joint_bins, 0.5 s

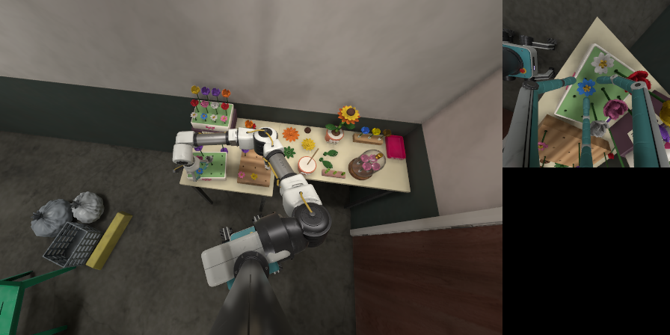R joints 70 6 -87 78 -116 87 -89, 498 122 105, 10 -3 -99, 94 -33 11, 48, tips 0 -30 199, 26 15 199, -26 15 199. Torso joints 477. Base. Camera 31 -23 1176, 34 -12 -93, -34 -94 0

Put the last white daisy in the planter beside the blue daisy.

133 130 136 136 131 139 130 75 128 127 128 128 128 128 128 128 128 129 128 128 128
